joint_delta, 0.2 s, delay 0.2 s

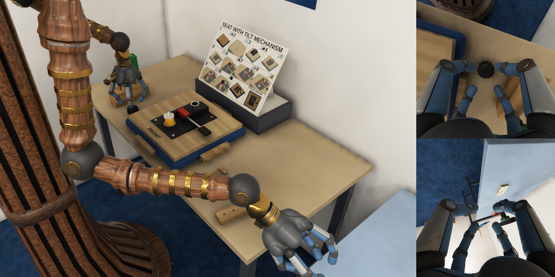R joints 2 -14 48 101 -3 -45 0, 366 -770 943, 35 -65 -67, 58 -41 71, 53, tips 0 -37 179, 36 0 179, 0 36 179, -37 0 179. L joints 83 59 -134 110 42 -67 23, 411 336 877, 0 0 -100, -88 47 0, 68, tips 0 43 179, 44 0 179, 0 -44 179, -44 -1 179. Torso joints 624. Base. Camera -158 -1012 1772, 47 62 -62, 79 -61 -2

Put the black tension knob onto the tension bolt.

R500500499500499500501501t500501500i501500500m500500500r500500500 L499496497490496506498501t500500500i500500500m500500500r500500500 B500500500
